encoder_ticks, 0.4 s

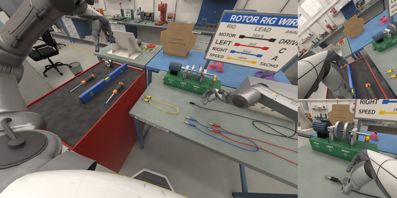R joints 50 66 -55 98 -115 40 -117, 657 -199 68, 5 50 -86, 100 -9 0, 9, tips 17 33 122, 18 69 124, 7 47 80, -11 43 71. L joints 58 79 -17 124 81 -99 52, 569 362 389, 0 0 -100, -100 0 0, 104, tips 9 10 133, 25 -112 135, 6 -113 135, -11 -113 131. Torso joints 728. Base. Camera 132 22 565, 65 19 -74, 28 -96 0
2621,2799,1417,3168,737,2498,720,9,17,33,122,18,69,124,7,47,80,-11,43,71,2704,2951,1853,3454,2964,926,2644,104,9,10,133,25,-112,135,6,-113,135,-11,-113,131,728,0,0,2048

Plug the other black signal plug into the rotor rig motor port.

2616,2733,1407,3142,663,2503,762,9,17,33,122,18,68,124,7,47,80,-11,43,71,2704,2951,1852,3454,2964,926,2644,104,9,10,133,25,-112,135,6,-113,135,-11,-113,131,728,0,0,2048
